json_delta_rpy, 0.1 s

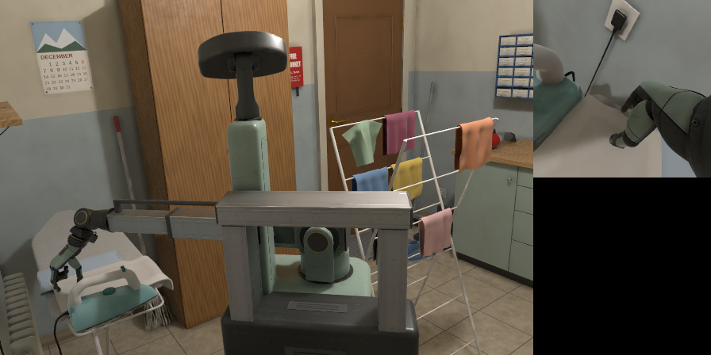R 31 874 933, 0 -4 -100, -71 70 -3, 32, tips 15 14 125, 15 80 125, 6 43 74, -10 40 66. Camera -1105 -122 1656, 93 23 -28, 22 -97 -7

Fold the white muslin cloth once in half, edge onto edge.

{"arm": {"position": {"x": -3.4, "y": 2.8, "z": -6.5}}}
